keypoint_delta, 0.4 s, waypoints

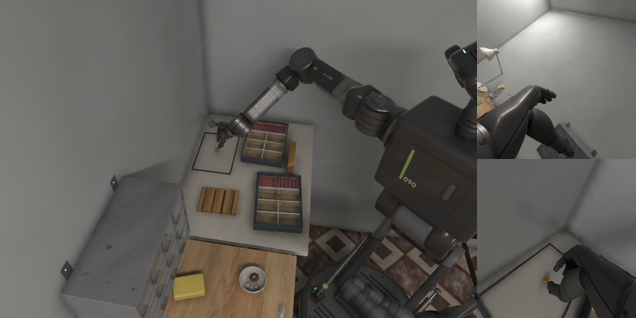R -82 1020 1085, -30 96 -2, -17 -4 99, 12, tips 15 28 124, 16 66 125, 6 43 73, -10 40 65, -22 39 59. L 189 596 241, -85 -15 50, 42 36 83, 96, tips 15 12 123, 21 -106 124, 4 -106 125, -13 -107 122, -28 -104 102. Camera 1075, 0 72 70, 100 0 0

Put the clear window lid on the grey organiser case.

R502502500501500495499500504t500499500i500502500m500501501r500500501l500500500 L500500500501499501501499501
